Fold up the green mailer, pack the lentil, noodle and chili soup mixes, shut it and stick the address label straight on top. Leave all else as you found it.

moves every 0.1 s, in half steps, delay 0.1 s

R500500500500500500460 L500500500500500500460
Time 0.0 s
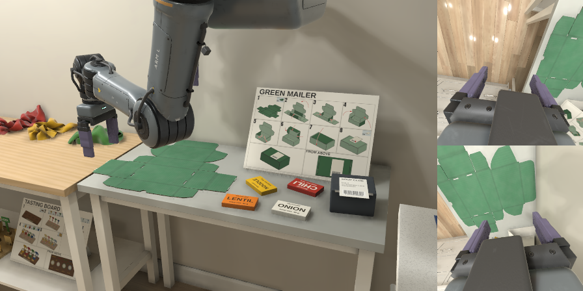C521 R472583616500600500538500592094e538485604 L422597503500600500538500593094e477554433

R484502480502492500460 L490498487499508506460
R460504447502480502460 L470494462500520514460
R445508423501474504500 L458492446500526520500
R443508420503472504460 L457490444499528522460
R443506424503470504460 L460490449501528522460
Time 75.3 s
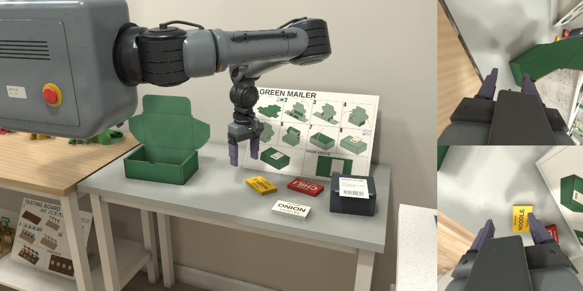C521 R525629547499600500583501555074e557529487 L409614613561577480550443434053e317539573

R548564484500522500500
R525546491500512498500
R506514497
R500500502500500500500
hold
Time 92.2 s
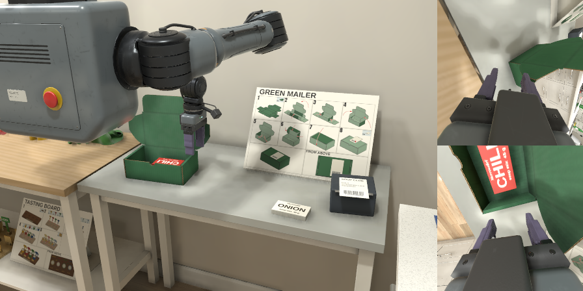C521 R482623563496600501540501592066e534525521 L409614613561577480550443434053e317540573

R547484494500528520500
R536484502502528520500
R530484504499530522500
R528484505499530522500
R525486509499528522500
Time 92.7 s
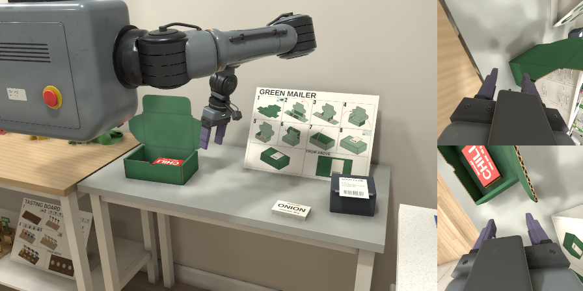C521 R494619562476597504563512577066e549526503 L409614613561577480550443434053e317540573

R525488513499528522500
R522488517497530522500
R522490521495528522500
R519492527495528522500
R518494530493528521500
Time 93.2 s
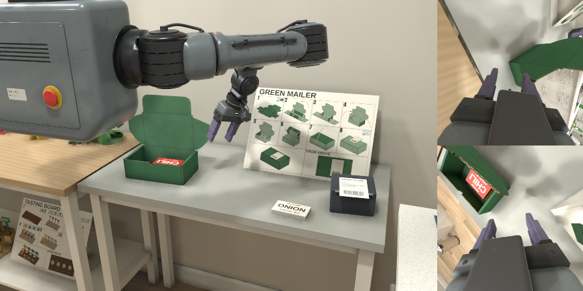C521 R501615568457589512578531554066e555531492 L409614613561577480550443434053e317540573

R516494534493526523500
R513498540491526523500
R513500542491528521500
R513498542491528521500e496512514
R513500538491524521500
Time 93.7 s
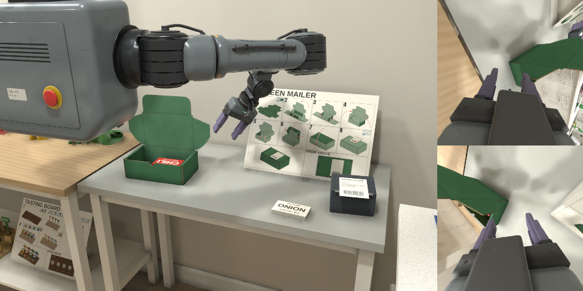C521 R505615579443580518581551529066e554535494 L409614613561577480550443434053e317540573

R509498525494514513500
hold
hold
hold
hold
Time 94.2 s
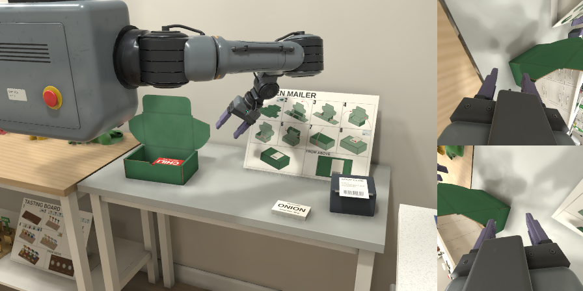C521 R506614582439577519579557523066e553537496 L409614613561577480550443434053e317540573

R492500503502500500486 L508500499
R485500506 L515500496
R483500506 L517500494
R483500504 L517498494
R482500500 L515498490
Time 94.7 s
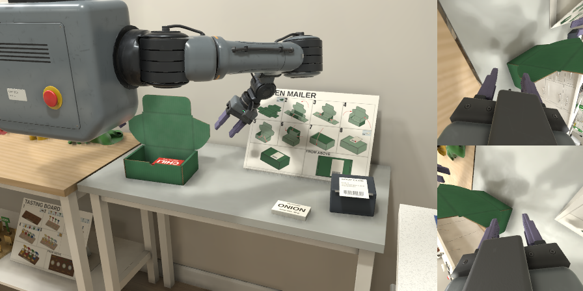C521 R503614583439577520579557523052e553537496 L412614612561577480550443434053e318541574

R483500494502500500500 L510500483502500500500
R484498480508500497500 L499500474508500497500
R484498466517500494500 L491498463515500494500
R483500458517500494500 L488502454517500494500
R477504457515500496500 L494504453515500496500
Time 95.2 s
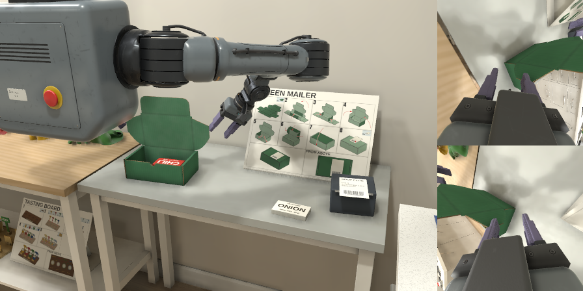C521 R498614578441576527581552528052e555538490 L412614606563576486548447430053e313541570

R468504462 L504506450
R458506465504500500500 L515506447502500498500
R449504475504496500500e500504496 L528504451504504499500
R447506485506492497500e497502512 L533506460508510499500
R462504501513484494500 L531504478514518498500
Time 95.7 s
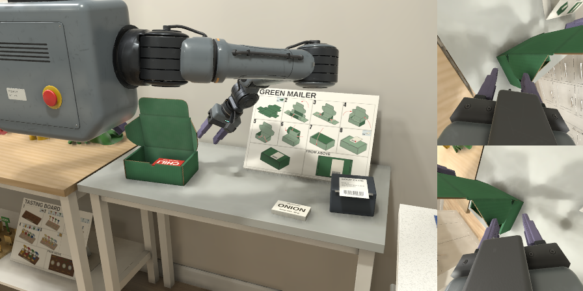C521 R488615568442576531581548533052e558540481 L415615592564576490546452425053e306542565

R477504509517476490500 L525504493519524496500e516500514
R486502514520472488500 L520502502523526497500e516496514
R490500515522472489500 L515500508525528497500e511498509
R492498513522472489500 L515498508525528495500e511498509
R492498513522472489500 L515498506523526497500
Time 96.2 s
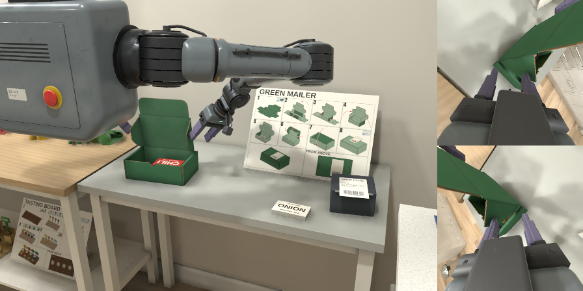C521 R483615571442576531574532559052e557540486 L421615591564576490524468408053e310542568

R492496513520474488500 L513496506523526497500
R492494513520474488500 L513494506525528497500
R490494513522472489500 L515494506525528497500
R491494511522472489500 L516494504523526497500
R491494511522474489500 L514494502523526495500
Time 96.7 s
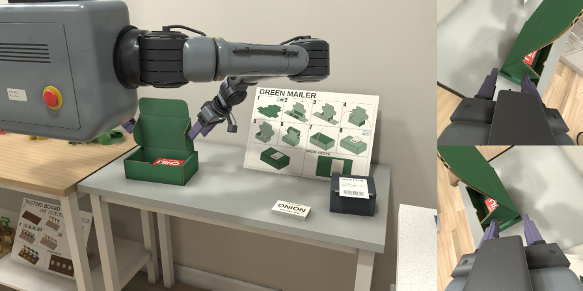C521 R480614575442576530555508583052e555538491 L425614593564576490495491401053e314541571

R489494509521474491500 L514494502525528495500
R489492509521472491500e496486516 L514492500525528497500
R487492508522474489500 L516494498523524497500e509492507
R484500502523482493500 L515502490519518490500
R477510491522488499500 L515508480520512486500
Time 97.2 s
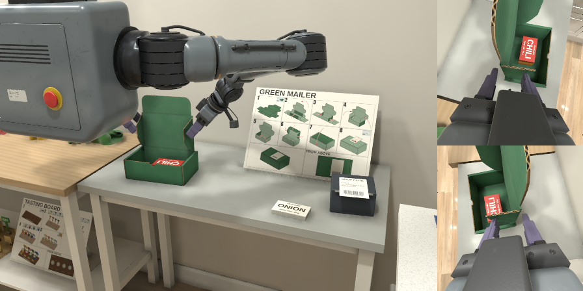C521 R477612577442574532533485593052e554536493 L429612592566575491471514405053e316540572

R472520480522492503500 L512520467518506484500
R472518482522496505500 L512518469514504484500
R481512488514500504500 L506512481507502489500
R491504495
L504502497
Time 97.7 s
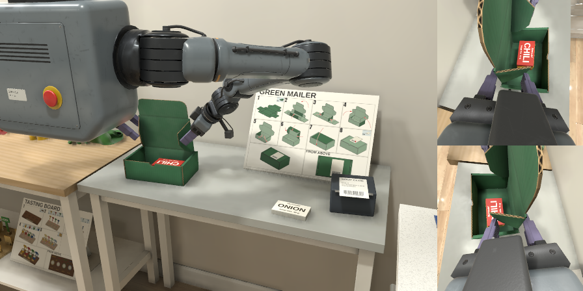C521 R472615573439568541530472591053e556541488 L431615587574568497470528409053e311544569

hold
R496502501500498500460 L504502499500500500460
R497502506500498500460 L506500503500500502460
R499500512498500500460 L507498509498500502460
R500498514498500500460 L508496513
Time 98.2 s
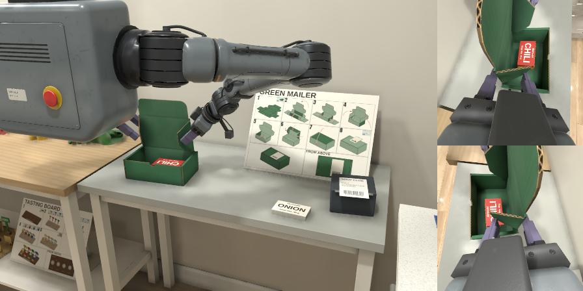C521 R472615574439567541530472591043e556541488 L431615587573568497471528409053e312544569

R500498514500500500464 L506494515
R502498514 L504496515500500500460
R502498512 L504496513500500500490
R504496513 L503498506500500500492
R503498506 L502500502502500498493
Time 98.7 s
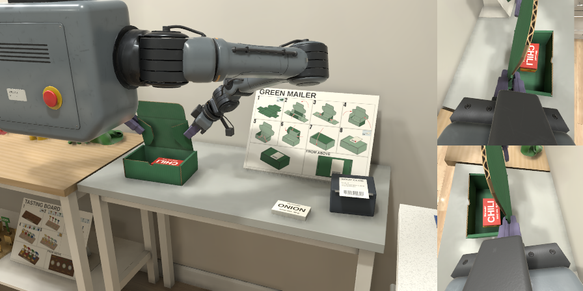C521 R473615577438568540529472592004e555540490 L433614591573568497470527409010e314544571

R499502496513502496500 L499506492515500496500
R496506487525502491500 L496508485527498491500
R494510481531502492500 L493512477530498490495
R494510481531504492500 L495512479530498488500
R496508485531504492500 L496512483532500488500
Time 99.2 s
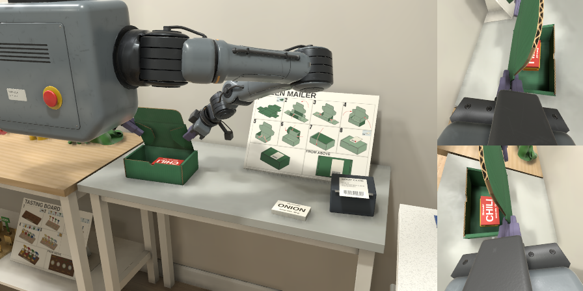C521 R472616575443563552526453584004e557543485 L432616588577564508472545415007e310546567

R494510485529502494500 L496512483532500488500
R494512485529500494500 L494514481532498486500
R494512485531500494500 L494514483532498486500
R494514485531502494500 L496516483532500488500
R496514487527502495500e496528485 L496516485530500488500e498524488
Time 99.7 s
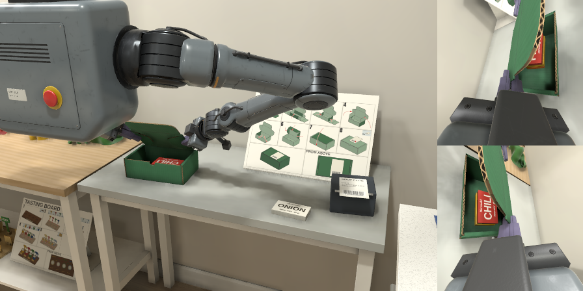C521 R471619571448550570520428566004e557550477 L431619584582551526477571433007e305551561

R497508494516500498500 L497510492517500490500
hold
hold
hold
R500500500501502504510
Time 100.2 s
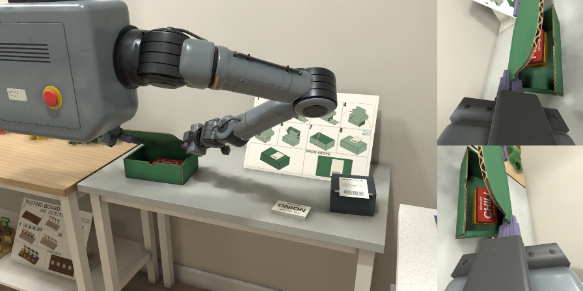C521 R470621570450544574518421559004e557554475 L430621583584545530480578441007e304554559

hold
hold
hold
hold
hold
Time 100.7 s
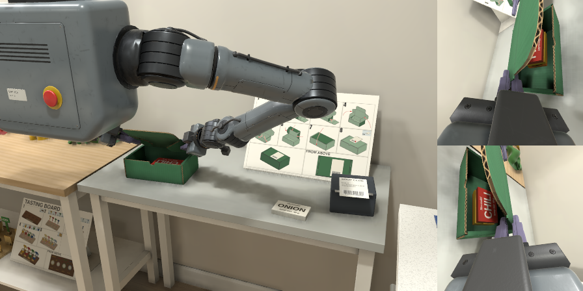C521 R470621570450543575519421558014e557554475 L430621583584544531480578441007e304554559

R502496496
R521480474494500501500
R540462453488500502500
R534456452479502505500
R510452465471502508500
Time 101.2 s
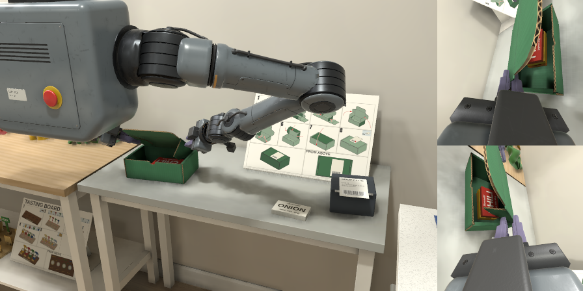C521 R476615563450547572521425563014e559549467 L430621583585544530481578441007e304554559

R497450473467502508500
R495450473465502508500
R489450474463502507500
R476454481465502508500
R445470501473502507500e493474574
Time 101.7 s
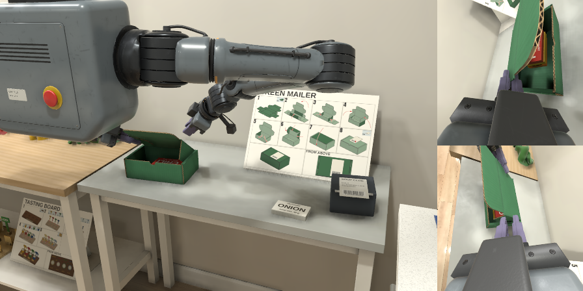C521 R475601555447564556527451582014e562538463 L430621583584544530480578441007e304554559

R417484518479500503500e482480613
R406494529484500500500
R403498532488500501500
R403498532490500503500
R403498532492500503500e438494611
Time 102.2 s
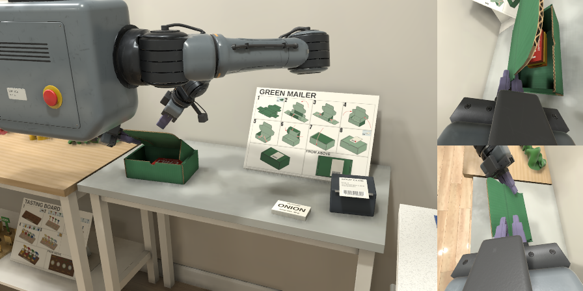C521 R451598561445571545529466589014e555534491 L430621583585544530480578441007e304554559

R404500530492502501500
R408502527490502501500
R428518509492500501500
R451536490
R471550474
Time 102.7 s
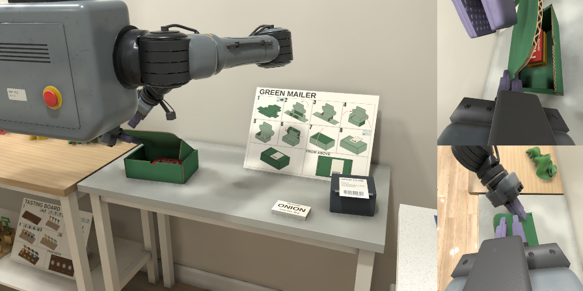C521 R428601567445574539530474592014e538535517 L430621583585544530480578441007e304554559

R484558470e490538503
R490564469
R492566471 L504496502500498500500
R502560498
R515554526 L504492502500498498500
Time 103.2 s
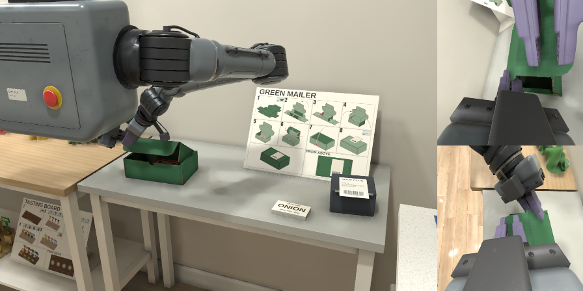C521 R424617562444573540530473591014e535547518 L430622582585544531480579442007e304555559

R515546522 L504496500509498495500
R511538505 L501504492519500492500
R507530495 L496514485523500491500
R509518493 L496516485523500491500
R514476488e513476496 L495514489519500494500
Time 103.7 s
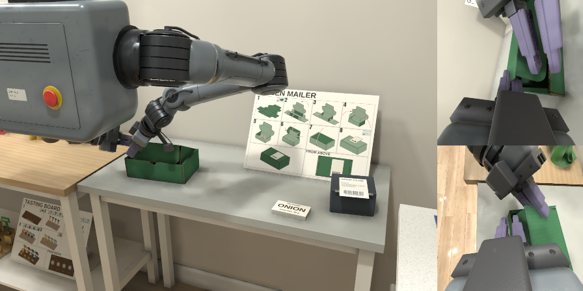C521 R426625563444573539530474592013e535552516 L430623582586533538486588455007e305560558

R524436485 L495512493513502496500
R542436499 L497510494509502495500
R558458523 L499508496508500497500
R567484547
R563506558 L498502500502500498500
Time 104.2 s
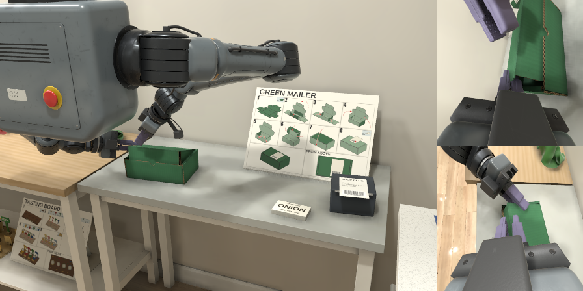C521 R438614566445574539530474592014e543542510 L430625580587526541489593465007e307565557

R539510539e505492493
R512504514
hold
hold
R500512500500498500500
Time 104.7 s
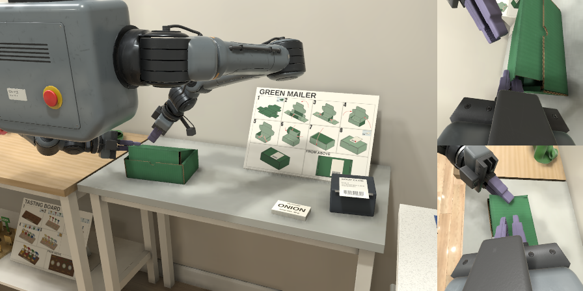C521 R443615572445573539530474592014e544541509 L430625580587526541489593466007e307565557

R500522502
R498516500
hold
R500502500
hold
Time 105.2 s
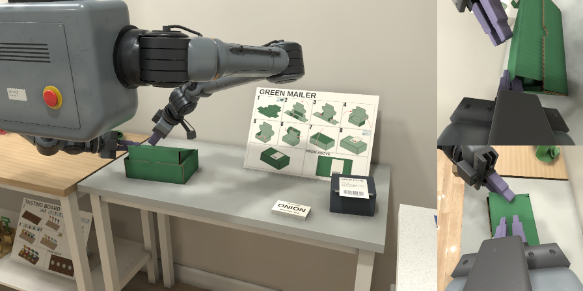C521 R443618572444573539529474592014e544543509 L429626580587526541489593466007e307565557

L500500500500500498507
hold
hold
hold
L496498498
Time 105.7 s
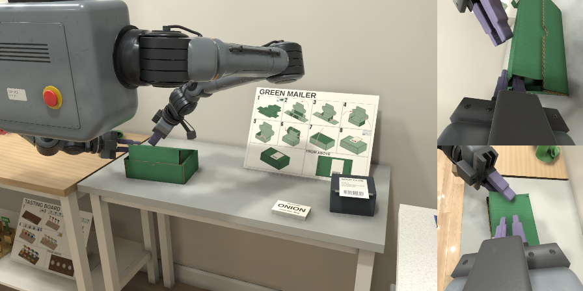C521 R443618572444573539529474592014e544543509 L429626580588525541489593466015e307565557

L475492487
L452486478
L439482474
R498504498 L443482475
R499518494 L466490484
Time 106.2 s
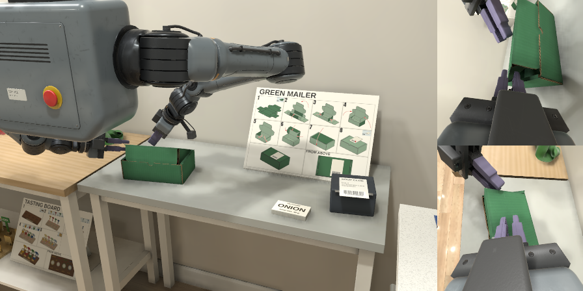C521 R443618572444573539529474592014e544543509 L419622576588525541489593466014e300560552

R497536490
R495544489
R497540492
R497530492
hold
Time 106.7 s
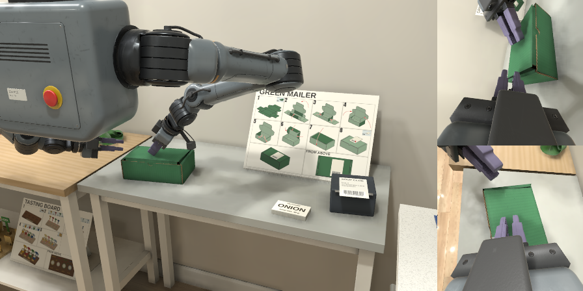C521 R443627570444573539529474592014e543548508 L416622574588525541489593466014e297557550

R499480496
R500452498e506468503
R502460502
hold
hold
